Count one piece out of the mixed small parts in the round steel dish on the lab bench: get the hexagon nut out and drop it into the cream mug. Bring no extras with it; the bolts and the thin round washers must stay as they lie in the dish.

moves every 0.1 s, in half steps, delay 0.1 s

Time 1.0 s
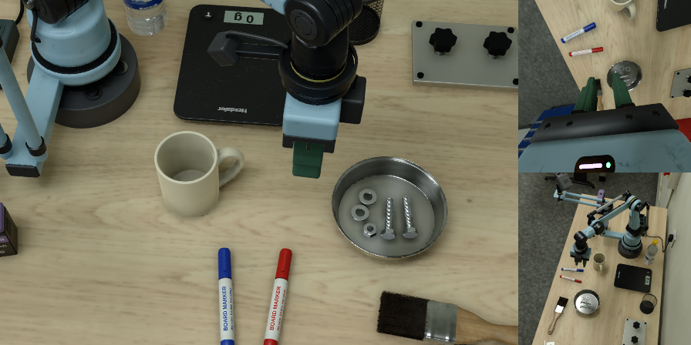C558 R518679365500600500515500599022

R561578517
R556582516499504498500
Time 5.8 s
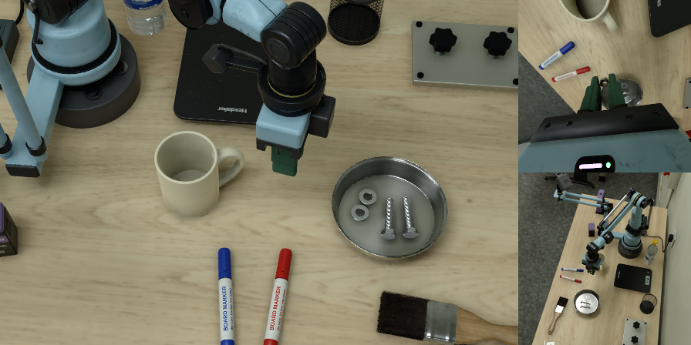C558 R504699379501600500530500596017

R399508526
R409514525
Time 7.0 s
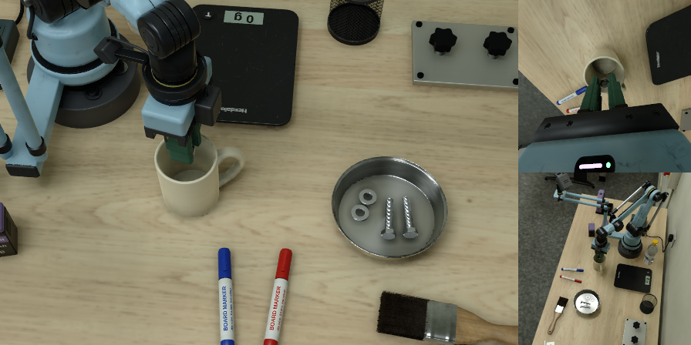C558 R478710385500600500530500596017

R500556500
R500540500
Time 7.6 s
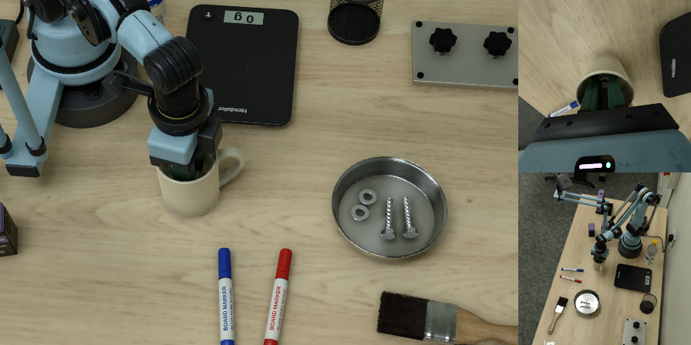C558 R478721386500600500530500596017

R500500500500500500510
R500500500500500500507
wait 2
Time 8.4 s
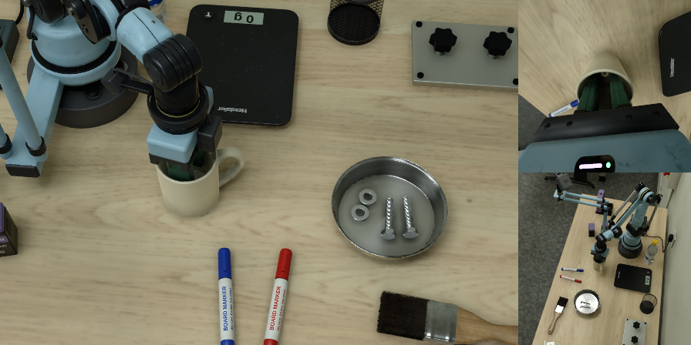C558 R478717386500600500530500596024

R500402500500500500540
R500394500500500500540
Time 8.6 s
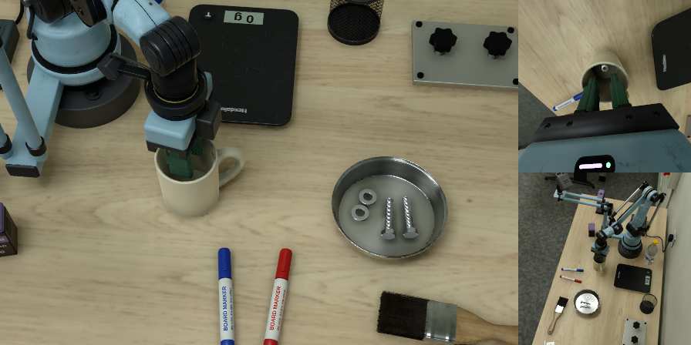C558 R478707385500600500530500596024

R500398500500500500540
R500414500500500500540
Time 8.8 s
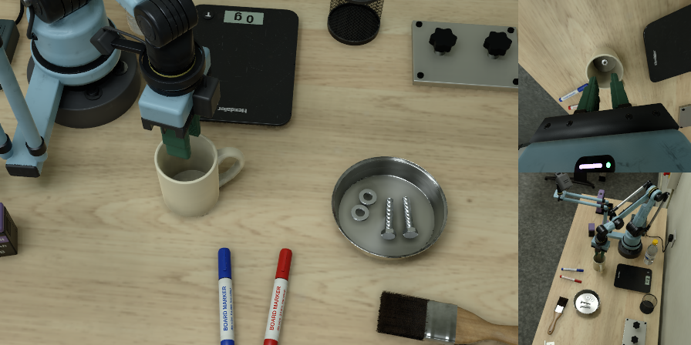C558 R478696385500600500530500596036

R500434500500500500540
R500462500500500500536
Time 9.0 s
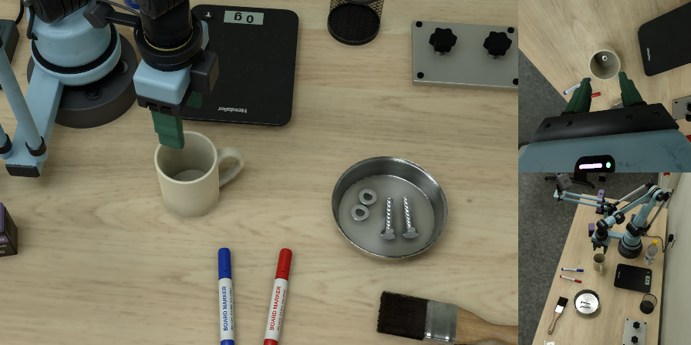C558 R478688386500600500530500596064

hold
hold
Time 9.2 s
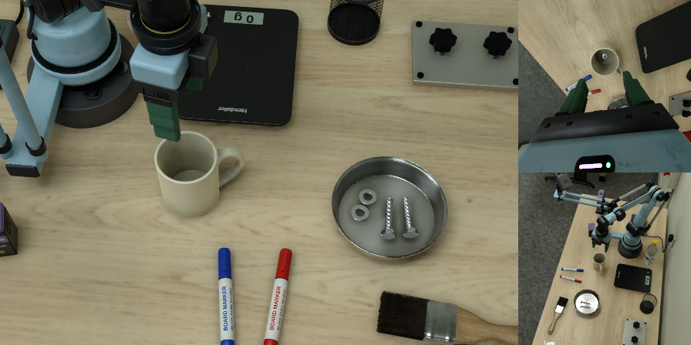C558 R478684386500600500530500596078

hold
hold
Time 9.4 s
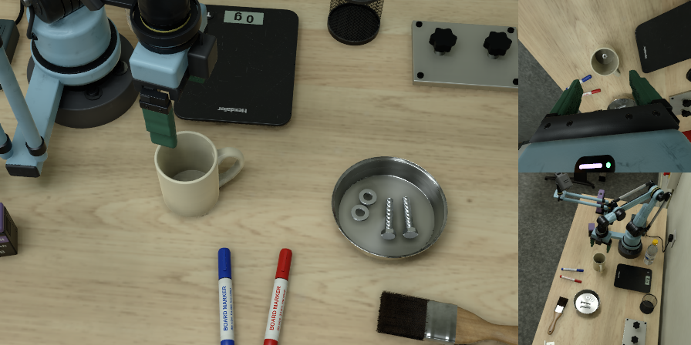C558 R478685386500600500530500596094

hold
hold
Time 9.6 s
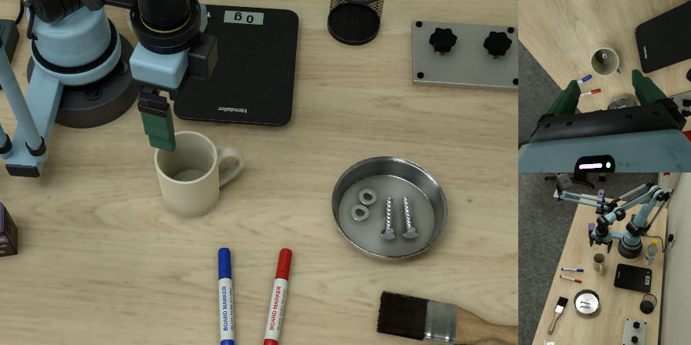C558 R478685386500600500530500596094

hold
hold
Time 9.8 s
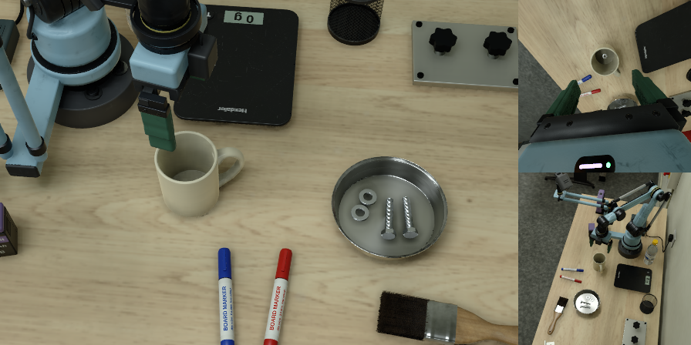C558 R478685386500600500530500596094

hold
hold
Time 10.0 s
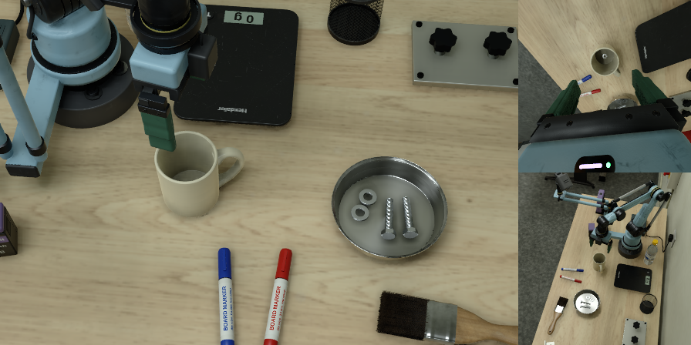C558 R478685386500600500530500596094

hold
hold
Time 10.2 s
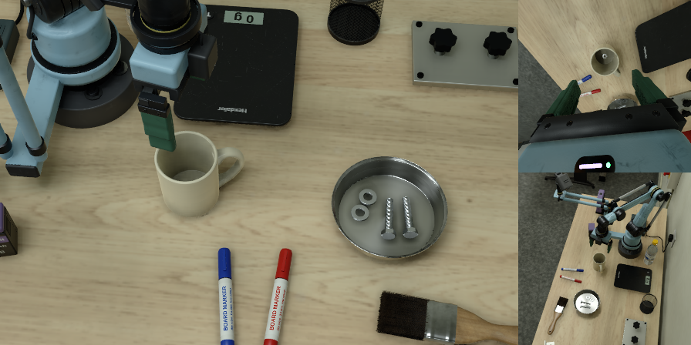C558 R478685386500600500530500596094

done
